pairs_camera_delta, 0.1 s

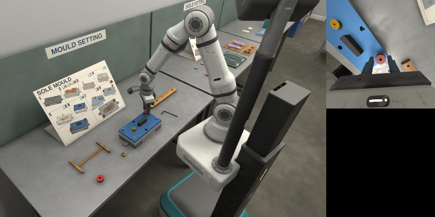R -92 10 1228, -6 77 64, -37 -61 70, 40. Base. Camera 885, 6 -76 -64

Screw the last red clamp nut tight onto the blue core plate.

position x=-4 y=-13 z=-22 rotation rx=+1.2 ry=-4.6 rz=-1.4 | base forward=+0 left=+0 turn_left=+0.0
